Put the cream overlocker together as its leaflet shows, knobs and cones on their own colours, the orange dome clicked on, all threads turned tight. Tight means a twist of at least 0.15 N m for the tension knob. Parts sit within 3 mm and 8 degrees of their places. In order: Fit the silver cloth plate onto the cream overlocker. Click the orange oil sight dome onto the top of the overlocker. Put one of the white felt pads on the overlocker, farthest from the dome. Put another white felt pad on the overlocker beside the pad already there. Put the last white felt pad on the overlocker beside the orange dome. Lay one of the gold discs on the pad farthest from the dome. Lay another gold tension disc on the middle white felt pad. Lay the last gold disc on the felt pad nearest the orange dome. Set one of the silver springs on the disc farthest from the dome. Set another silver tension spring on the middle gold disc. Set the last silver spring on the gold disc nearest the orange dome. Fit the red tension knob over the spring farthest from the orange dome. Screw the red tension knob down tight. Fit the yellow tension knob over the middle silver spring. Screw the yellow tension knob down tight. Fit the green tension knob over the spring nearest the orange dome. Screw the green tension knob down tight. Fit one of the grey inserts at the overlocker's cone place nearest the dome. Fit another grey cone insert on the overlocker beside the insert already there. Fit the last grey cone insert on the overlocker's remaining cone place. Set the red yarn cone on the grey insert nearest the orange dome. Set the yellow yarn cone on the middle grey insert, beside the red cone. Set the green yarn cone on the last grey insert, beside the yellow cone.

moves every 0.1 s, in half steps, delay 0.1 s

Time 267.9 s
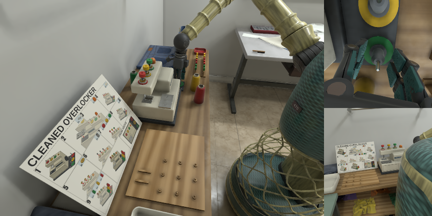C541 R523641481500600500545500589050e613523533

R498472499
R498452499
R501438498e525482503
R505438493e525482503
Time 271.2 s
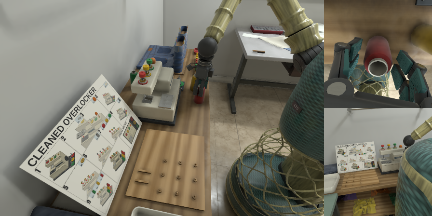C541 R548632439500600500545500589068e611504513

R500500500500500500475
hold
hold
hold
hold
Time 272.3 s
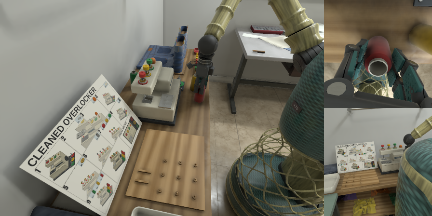C541 R548627439500600500545500589048e615502514

R491406513e548486522
R486402524e552488524
R478410541e548496529
R469422559e541506531
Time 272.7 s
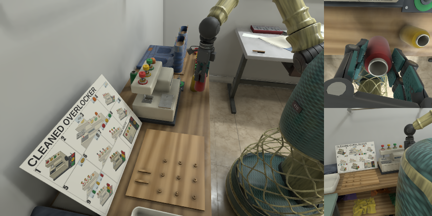C541 R546607443500600500545500589048e626500520

R459446576e530516533
R452468586e518522534
R446486591e505526531
R442500589e494528525
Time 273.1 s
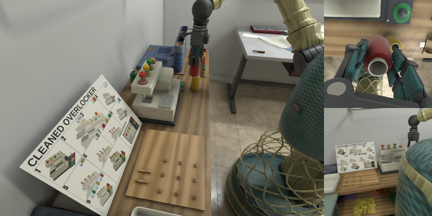C541 R537596460501600499545500589047e630505528

R434508583e483528517
R424512576e468526507
R414516564e455524495
R407520552e443522487
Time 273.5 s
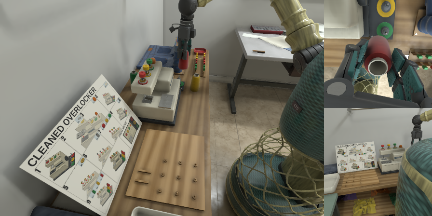C541 R522598477501600499545500589047e624511530

R402524539e433522477
R399526529e426524470
R398528524e422528465
R399528519e422532462
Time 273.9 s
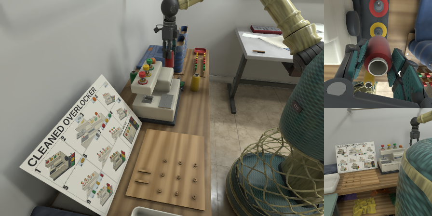C541 R502603485501600500545500589047e609516524

R406528515e428534464
R420526513e439532469
R447524507
R472522502
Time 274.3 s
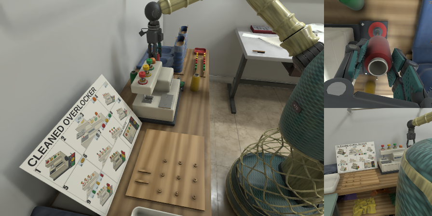C541 R483608489501600500545500589047e596523517

R490514498
hold
hold
hold
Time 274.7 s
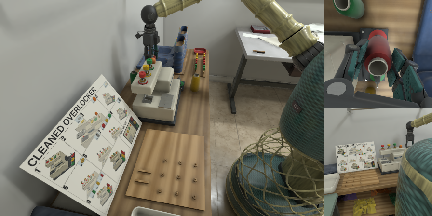C541 R481610489500600500545500589047e594524517

R501506498
R502512497
R502514497
R501512498
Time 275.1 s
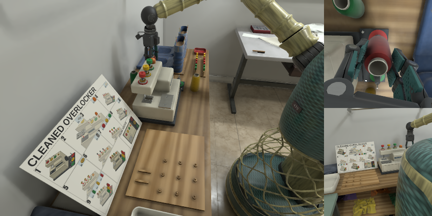C541 R481612489500600500545500589047e594524517

R501518498
R501526498
R501536498
R500540500e493518507
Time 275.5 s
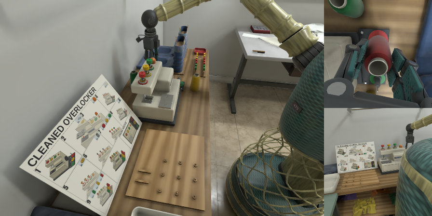C541 R481617489500600500545500589047e593526517

R500540500e491520509
R500538500
R501528498
R501518498
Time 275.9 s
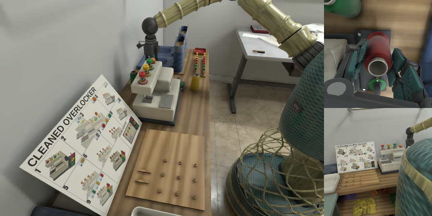C541 R481626489501600500545500589047e591529518

R501508498
hold
hold
R501500498500500500520
hold
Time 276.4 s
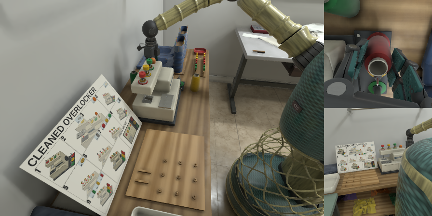C541 R481628489500600500545500589047e591529518

hold
hold
R500490500
R500472500
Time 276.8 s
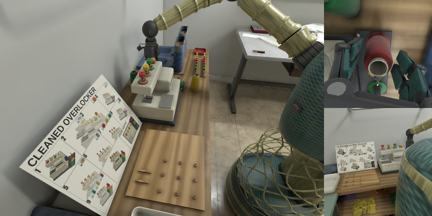C541 R481628489500600500545500589067e591529518

R501448498
R502430497e516478499
R515424493500506500500e528470502
R539430486500518500500e541458507
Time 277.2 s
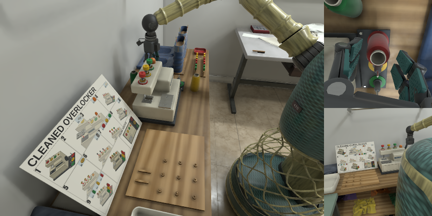C541 R482616489500600500545500589067e595524518

R567444478500526500500e558448511
R587464470500534500500e566448514
R596482467500538500500e569452517
R599494467500538497500e567456515
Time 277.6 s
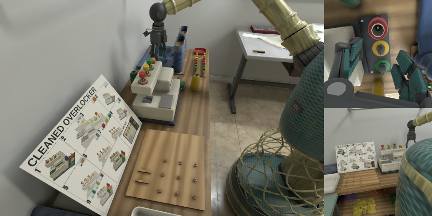C541 R497606484499600500563500578067e608513521

R602502466500536497500e564458510
R600506465500538497500e563460508
R600508465500538497500e563462505
R602510466498538499500e560464501
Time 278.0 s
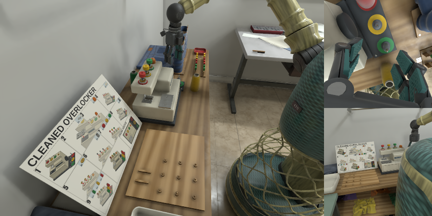C541 R518607477500600500582500557067e622504522

R600510465500538500500e561462496
R599510467501536498500e557464491
R587512470500528497500e547470492
R570512476500518497500e537480496
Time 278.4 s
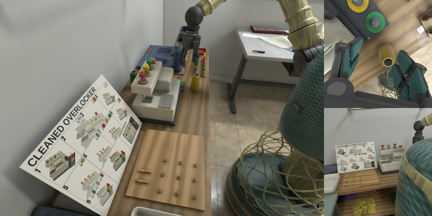C541 R539609470499600501594500534067e635497521

R545516485
R520526492
R502526497498500499500
hold
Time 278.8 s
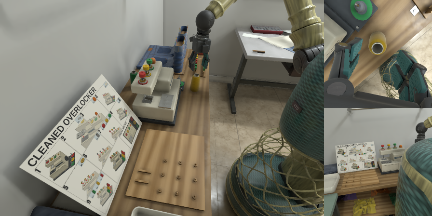C541 R547614468500600500596500528067e636496521

hold
hold
hold
hold
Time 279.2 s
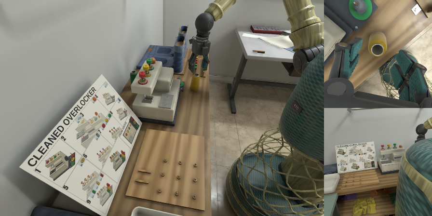C541 R547614468500600500596500528067e636496521

R500522500
R499546502e474510499
R497566500e462516498
R500570500e459518496
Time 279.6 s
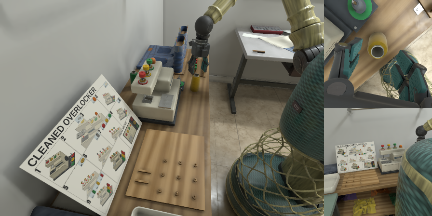C541 R547621468500600500596500528067e631498521

R501556498e466514496
R501536498e478510497
R500518500e488504499
Re497502500
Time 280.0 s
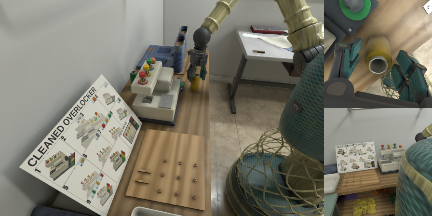C541 R547632468500600500596500528067e625500520

hold
hold
R501498498500500500475
hold
